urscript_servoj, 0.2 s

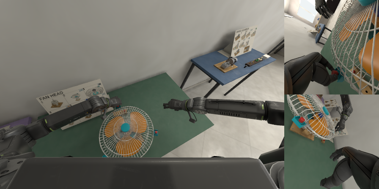R joints 79 66 -121 116 49 -11 -8, 423 -190 212, 32 2 -95, 24 97 10, 61, tips 13 3 105, 20 76 106, 6 76 105, -8 34 55, -18 33 50. L joints 29 56 -61 112 -139 38 167, 459 176 185, 30 14 -94, -44 90 -1, 2, tips 12 -29 104, 13 -49 105, 5 -38 53, -8 -36 48, -18 -35 43. Torso joints 870. Base. Head 0 54. Camera 125 0 790, 58 0 -81, 0 -100 0
servoj([1.3821, 1.1496, -2.1203, 2.0332, 0.8589, -0.1894, -0.1384]) # right
rq_move(62) # right
set_thumb([0.013, 0.003, 0.105]) # right
set_index([0.020, 0.076, 0.106]) # right
set_middle([0.006, 0.076, 0.105]) # right
set_ring([-0.008, 0.034, 0.055]) # right
set_little([-0.018, 0.033, 0.050]) # right
servoj([0.5143, 0.9758, -1.0718, 1.9485, -2.4218, 0.6703, 2.9085]) # left
rq_move(248) # left
set_thumb([0.012, -0.029, 0.104]) # left
set_index([0.013, -0.049, 0.105]) # left
set_middle([0.005, -0.038, 0.053]) # left
set_ring([-0.008, -0.036, 0.048]) # left
set_little([-0.018, -0.035, 0.043]) # left
set_torso([0.870])
set_base([0.000, 0.000, 0.0000])
set_head([0.0013, 0.9486])

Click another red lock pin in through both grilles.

servoj([1.3844, 1.1466, -2.1225, 2.0303, 0.8622, -0.1884, -0.1392]) # right
rq_move(61) # right
set_index([0.020, 0.076, 0.105]) # right
servoj([0.4760, 0.9537, -1.0382, 1.9237, -2.4209, 0.6673, 2.8750]) # left
rq_move(255) # left
set_thumb([0.017, -0.058, 0.089]) # left
set_index([0.020, -0.020, 0.089]) # left
set_middle([0.005, -0.037, 0.053]) # left
set_ring([-0.008, -0.036, 0.047]) # left
set_little([-0.018, -0.035, 0.042]) # left
set_base([0.000, 0.000, -0.0003])
set_head([0.0042, 0.9501])
